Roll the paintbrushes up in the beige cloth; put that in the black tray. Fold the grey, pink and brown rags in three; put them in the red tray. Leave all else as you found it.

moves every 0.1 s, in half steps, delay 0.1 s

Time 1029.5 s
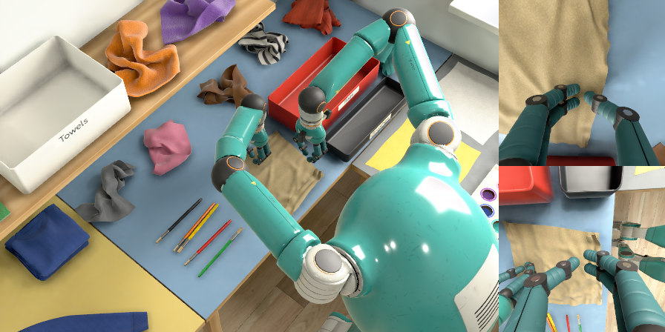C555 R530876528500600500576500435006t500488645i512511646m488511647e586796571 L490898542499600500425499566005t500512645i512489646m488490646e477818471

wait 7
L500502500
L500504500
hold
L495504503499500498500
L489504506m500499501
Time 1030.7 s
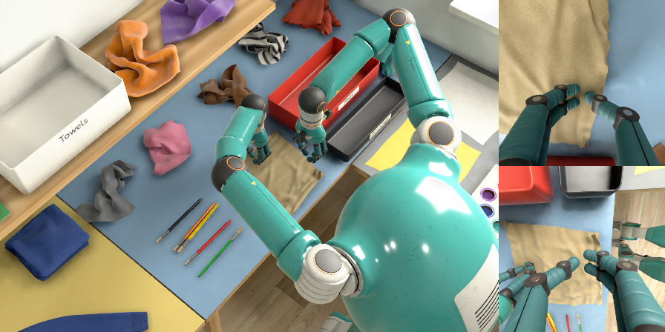C555 R530876528500600500576500435006t500488645i512511646m488511647e586796571 L489898542500600500425500566005t500511645i512489646m488490646e477818471

L489504508t500501500
L489504508i500500501m500499501
L488504507
L488504507
L488504507
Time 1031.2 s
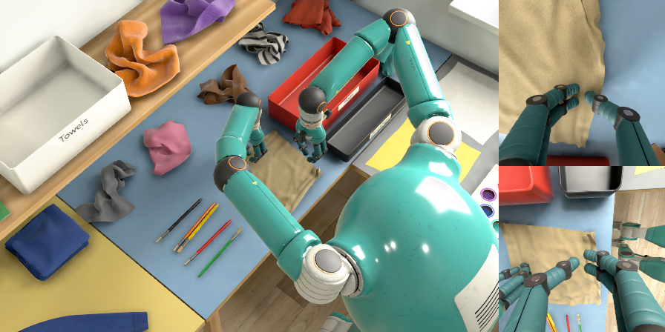C555 R530876528500600500576500435006t500488645i512511646m488511647e586796571 L486898544501600500425501566006t500512645i512489647m488489647e478820472

L486504508i500501500
L486504508
L489504508i500501499
L489504508
L489502508m500500499
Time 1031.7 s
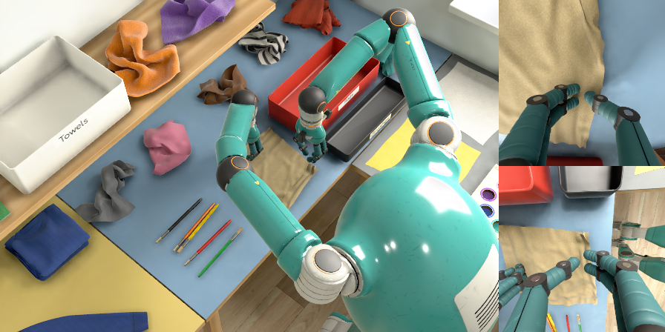C555 R530876528500600500576500435006t500488645i512511646m488511647e586796571 L483898546501600500425501566006t500512645i512490646m488488647e480821474

L486502508i500499500
L488502507
L489502508
L489502508
L489502508
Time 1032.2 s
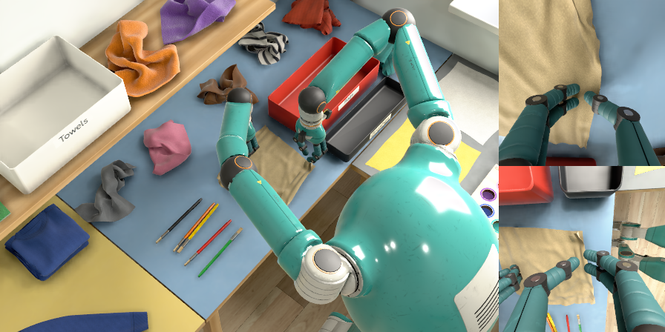C555 R530876528500600500576500435006t500488645i512511646m488511647e586796571 L480898548500600500425500566006t500512645i512489646m488489646e482823475

L488502507
Lt500501501
hold
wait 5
Lt500502501
hold
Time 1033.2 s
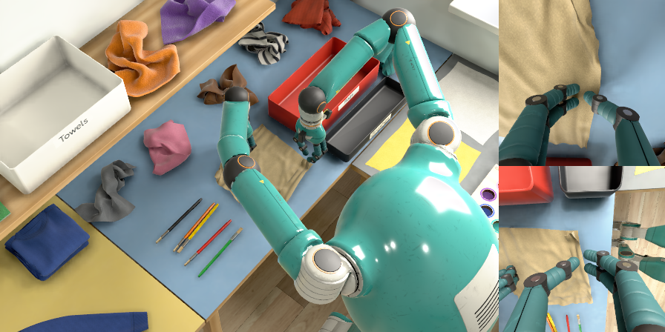C555 R530876528500600500576500435006t500488645i512511646m488511647e586796571 L479898549500600500425500566005t500511645i512489646m488489646e483824476

L500504500
L498506501
hold
L500508500t500503501
hold
Lt500504502
Lm500501501
Li500500501
Lt500504502
hold
Lt500504501
R496502502
R489506506 Lt500505501
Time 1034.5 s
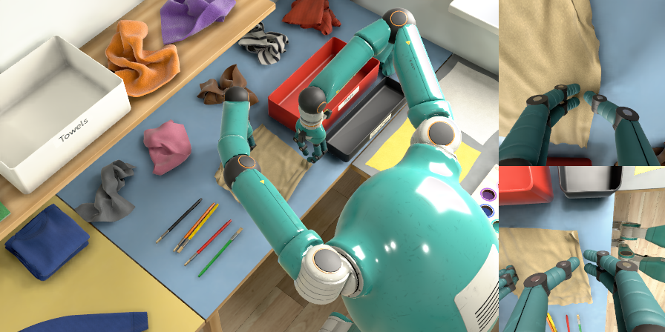C555 R529876528500600500576500435006t500488645i512511646m488511647e586796571 L479898549500600500425500566005t500512646i512489647m488489647e484824476

R481512508
R473520513 Lm500499500
R466524514 Li500499500
R465524515 Lt500503501
R465522515 Lt500503502
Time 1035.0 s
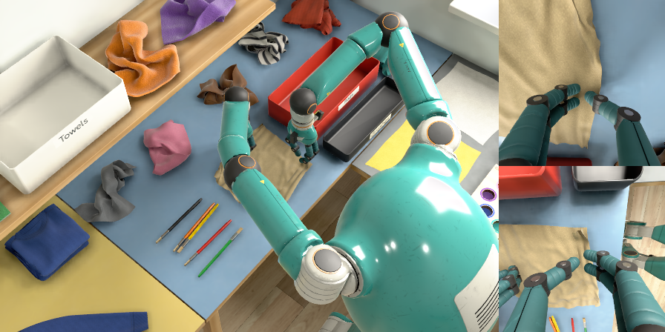C555 R522881531501600500576500435006t500488645i512511646m488511647e580799571 L479898549500600500425500566006t500513645i512490646m488489646e484824476

R466524516
R466526514 Lt500503502
R470528512
R475532509
R481538506
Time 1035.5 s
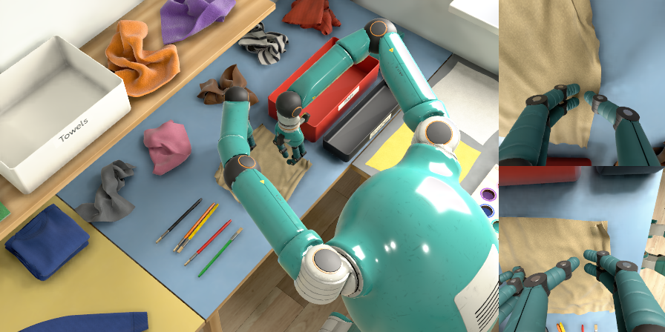C555 R514888535501600500576500435006t500488645i512511646m488511647e574804570 L479898549500600500425500566005t500512646i512489646m488489647e484824476

R484538504e482516496
R488530502e486510496
R492518502
R496510502
hold
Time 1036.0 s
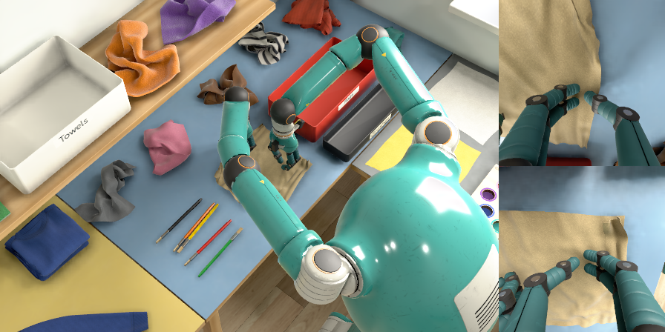C555 R511895535500600500576500435006t500488645i512511646m488511647e570808569 L479898549500600500425500566005t500512646i512489646m488489647e484824476

hold
R500500500500502500500
hold
Li500499501
hold
R500504500 Lt500504501
R498508501 L500508500
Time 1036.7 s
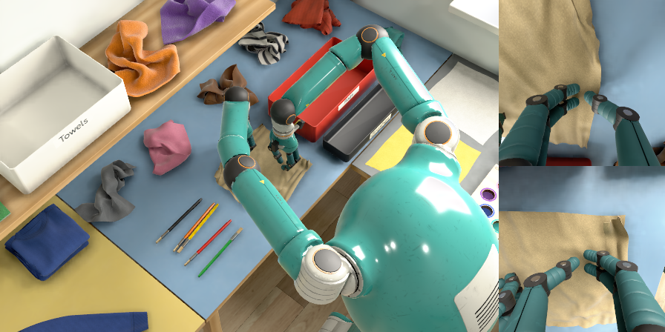C555 R511895535500600500575500434006t500488645i512511646m488511647e571808569 L479898549500600500425500566006t500512646i512489647m488489647e484824476

R498508501
R500508500
R500508500
R501508502
R499506503
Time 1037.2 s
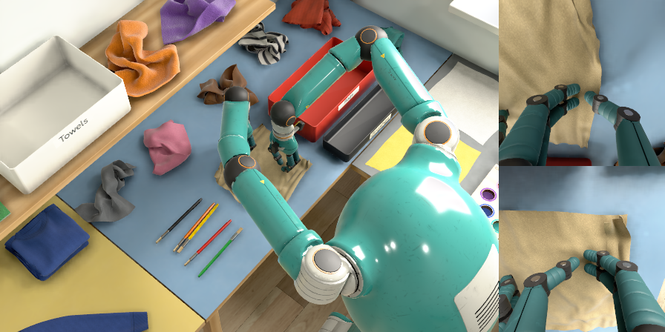C555 R511897535500600500575500434006t500488645i512511646m488511647e570809569 L479898549500600500425500566006t500512645i512489647m488489647e484824476

R498508501
R498508501
R500500500
hold
hold
Lt500503502
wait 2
Li500498500
hold
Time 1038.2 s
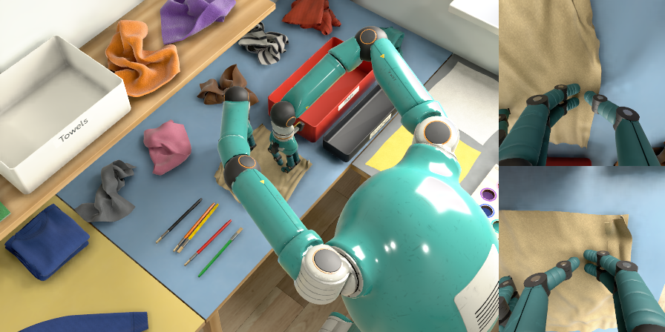C555 R511897535500600500575500434005t500488645i512511646m488511647e570809569 L479898549500600500425500566006t500512646i512488647m488489647e484824476

R499502503
hold
Rt500499501 Li500501500
R500504500 Lt500504501
R505504497
R511502496
R513504495
R513504495
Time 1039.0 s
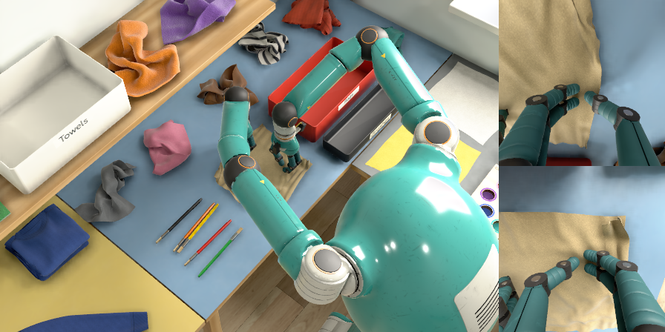C555 R513897535500600500575500434006t500487646i512511646m488511647e571809570 L479898549500600500425500566006t500512645i512489646m488489647e484824476

R515504494
R515504494
R513504495
R515504494t500502499
R515504494
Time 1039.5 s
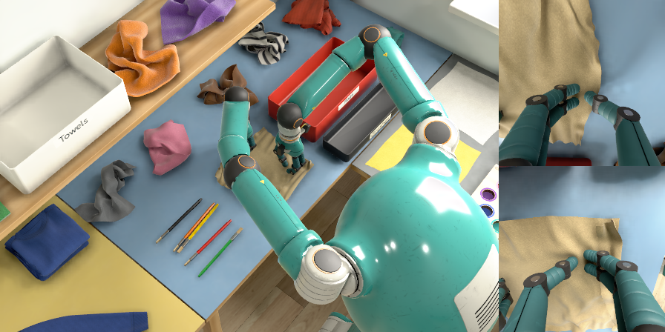C555 R516897533500600501575501434008t500485647i512511646m488511647e573808570 L479898549500600500425500566006t500512645i512489646m488489647e484824476

R515504494t500503498
R515504494t500504498 Lm500501500
R515504494t500505498 Lm500501500
R512502493t500504499
R514502492t500505499
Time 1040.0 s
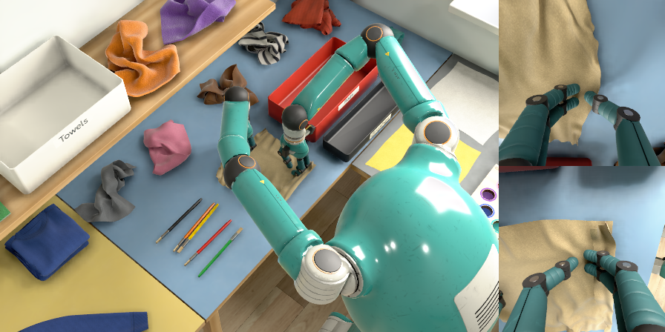C555 R519897531500600500575501434008t500486646i512511646m488511647e574808571 L479898549500600500425500566006t500512645i512489646m488489647e484824476

R515504494
R517504493t500507498
R517504493 Lm500502500
R519504492t500509497 Lt500503502
R519504492t500510496
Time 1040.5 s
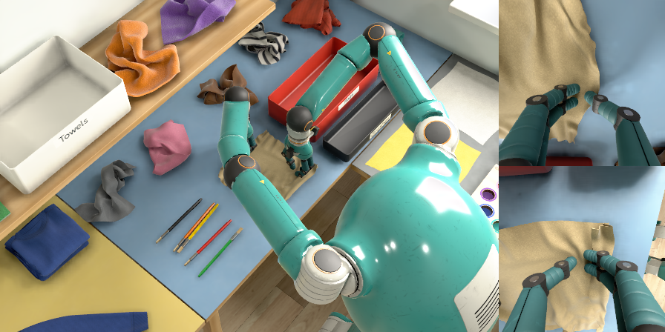C555 R522897530499600501576501434011t500483647i512511646m488511647e576808571 L479898549501600500425501566007t500512646i512489647m488487647e484824476

R520504491t500512496 Lm500504499
R520506491t500513495 Lt500503501m500505499
R520506491t500514494 L493508499m500506499
R522504490t500516494 Lm500508498
R522506490t500517493 L490506499t500502500m500510498
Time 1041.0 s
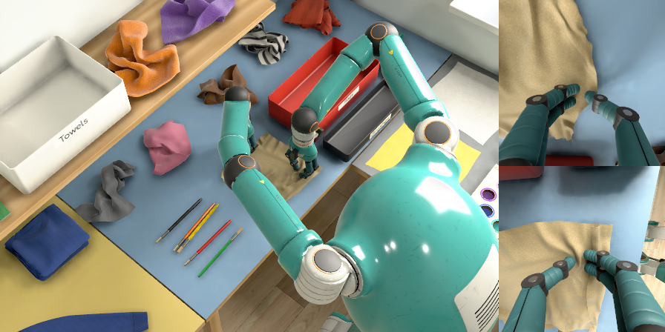C555 R525897529499600501576501435010t500484647i512511646m488511647e578808572 L480898549501600500425501566009t500513646i512489647m488484648e484824476

R520504491t500516493 Lm500510497
R519502492t500514494 Lt500500499m500510497
R517502493 L496508500t500498499m500510497
R514502492t500508497 Lm500507498
R512504493t500503499 Lm500498500
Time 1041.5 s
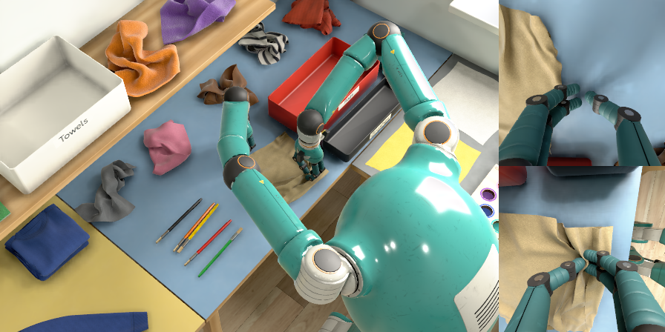C555 R530897527500600500575500434000t500498641i512511646m488511646e579808572 L479898549500600500425500566004t500513645i512489646m488495645e483824476

R513502495t500499501i500501501 Lt500499500m500495501
R513502495t500497502 L500508500m500495501
R511502496t500495502
R512502493t500493503 Lt500499500
R513502495t500493502m500501500
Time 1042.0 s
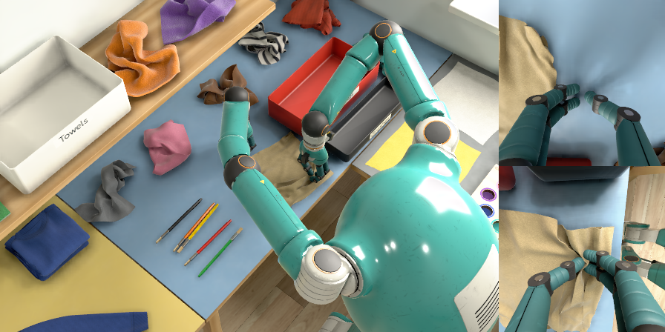C555 R533897525500600500575500434000t500493644i512510646m488510646e581808573 L479898549500600500425500566006t500513645i512489646m488490646e484824476

R511502496m500502501
R511502496i500502501
R512502493t500499501
R511502494i500502501 Lt500498501
R508504498
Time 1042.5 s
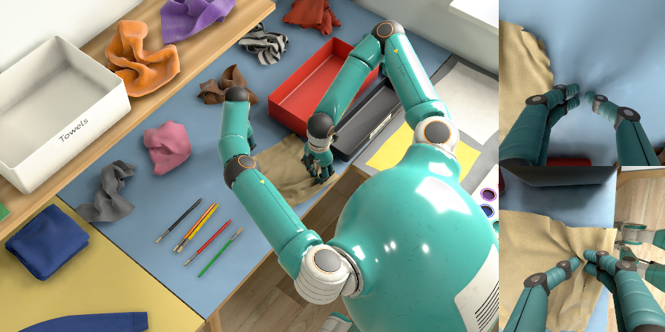C555 R536897524500600500575500434006t500488646i512511647m488511647e582808573 L479898549500600500425500566006t500512645i512489646m488490646e484824476

R503504501i500502500
Rm500501500
hold
Lt500501500
R500498500i500499500
R500492500t500499500m500499500
R498482501 Lt500501500
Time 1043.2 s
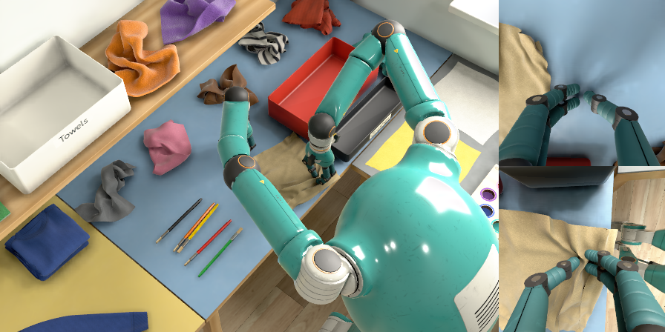C555 R537897523500600500575500434007t500488646i512512647m488512647e582808573 L478898549500600500425500566004t500511646i512489646m488490646e484824476

R493468499
R487458500t500501500
R481456499t500501500
R477458499 Lt500501500
R474458498
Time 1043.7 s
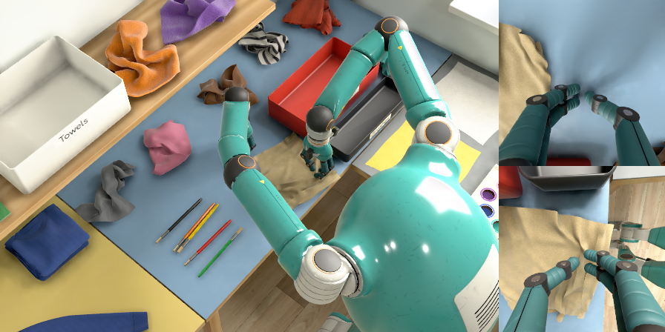C555 R534887523500600500575500434006t500488646i512511647m488511647e583802572 L478898549500600500425500566005t500512645i512490646m488490646e484824476

R476460497e491476491 Li500499501
R480470497e491478491 Lt500501501
R486480499
R494490501 Li500498501
R496496502 L499510498
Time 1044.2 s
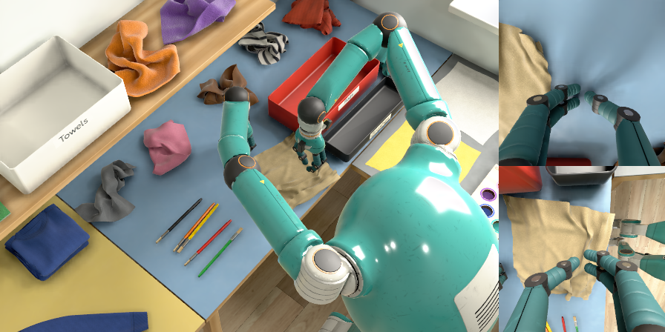C555 R528879523500600500575500434006t500488646i512511647m488511647e581798570 L479898549500600500425500566005t500512645i512490646m488490646e484824476

hold
L501508497i500498501
hold
hold
Li500497501
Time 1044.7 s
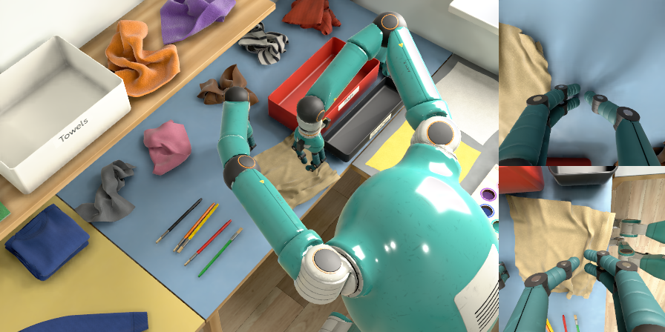C555 R528879523500600500575500434006t500488646i512511647m488511647e581798570 L478898549500600500425500566005t500512645i512490646m488490646e483824476

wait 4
R495498512 L501502497
R488494527 L502494495
R482490542498498501500 L501480490i500497501
R478490551 L502470487i500501500
R475494555 L505466477t500499500
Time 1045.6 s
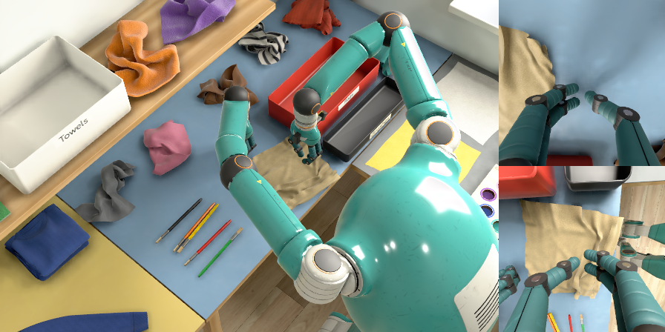C555 R525877531500600499576500435006t500488646i512511647m488511647e584799572 L479894547500600500425500566007t500513646i512487647m488490646e480821474

R478500555 L508468464i500502499
R478506555 L506468453
R477510554 L510468447
R477512554e498506501 L511470446
R480510552 L510470447
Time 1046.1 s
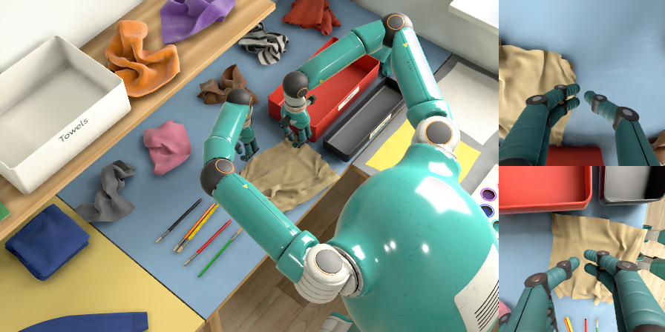C555 R518879548500600499576499435006t500488646i512511647m488511647e585801573 L482885533500600500425500566005t500512646i512489646m488490646e469810463

R482508542 L508476457
R487506530 L506482469
R493504515 L503492485
R498502505 L502498495
hold
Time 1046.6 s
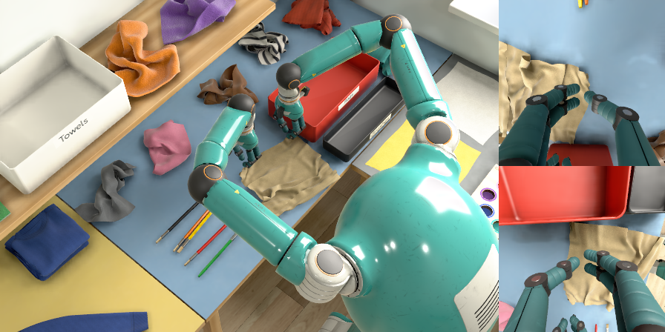C555 R516880553500600500576500435006t500488646i512511647m488511647e585803573 L483882528500600500425500566005t500512646i512489646m488490646e465806457

hold
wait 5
R500508500 L500508500
R500520500 L502518499
R503534501 L502530499
R503542501 L502538499
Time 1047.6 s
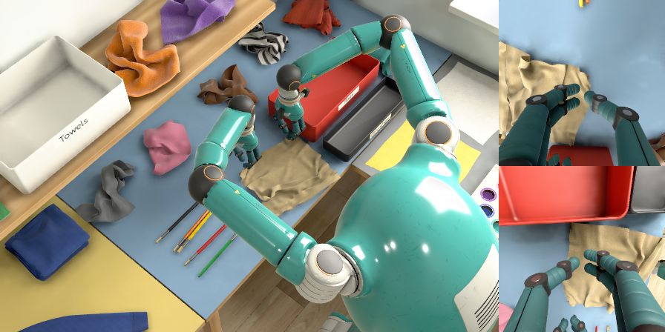C555 R516883553500600500576500435006t500488646i512511647m488511647e584804573 L483884527500600499425501566005t500512646i512489646m488490646e465808458

R503544501 L503542501
R501544502500502500500 L504540500
R501536502 L504530500
R501526502 L502522499
R500512500 L500512500
